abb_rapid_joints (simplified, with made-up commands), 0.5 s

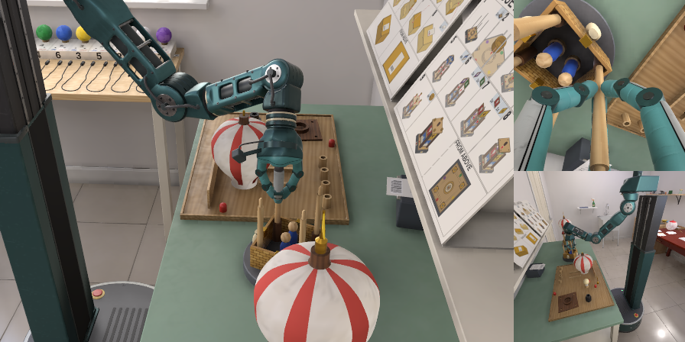R joints 22 38 80 -37 -100 -123, 527 -252 150, 0 2 -100, 3 100 2, 5, tips 0 -11 151, 9 5 152, -10 6 152. Torso joints 763. Base. Camera 504 -1227 838, -2 84 -54, 100 3 1
MoveAbsJ [22.4,38.1,79.8,-36.6,-99.7,-122.8], v10, fine, tool0;
g_MoveTo 5.3;
Set_thumb [0.0,-11.0,151.4];
Set_index [9.3,5.4,152.0];
Set_middle [-9.6,5.5,151.8];
Set_torso [762.6];
Set_base [0.0,0.0,0.0];

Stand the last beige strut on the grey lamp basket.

MoveAbsJ [22.4,36.3,74.9,-36.1,-94.3,-118.9], v80, fine, tool0;
g_MoveTo 12.2;
Set_thumb [0.0,8.1,140.4];
Set_index [-15.8,-9.1,132.1];
Set_middle [14.5,-9.5,133.7];
